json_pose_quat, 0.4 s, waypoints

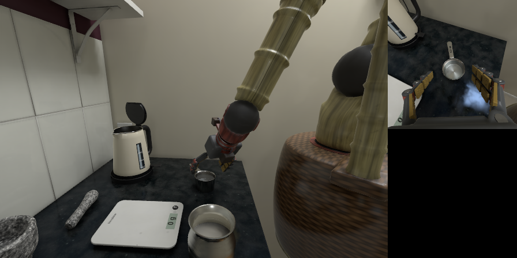R 358 222 102, 61 -18 -77, -29 -96 -1, 106. Camera -79 620 400, 77 -59 -25, -61 -79 -1
{"arm": {"position": [0.358, 0.222, 0.102], "rotation": [0.045, 0.932, -0.139, 0.333], "gripper": 0.106}}

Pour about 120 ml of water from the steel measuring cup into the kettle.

{"arm": {"position": [0.376, 0.213, 0.064], "rotation": [0.044, 0.930, -0.144, 0.335]}}
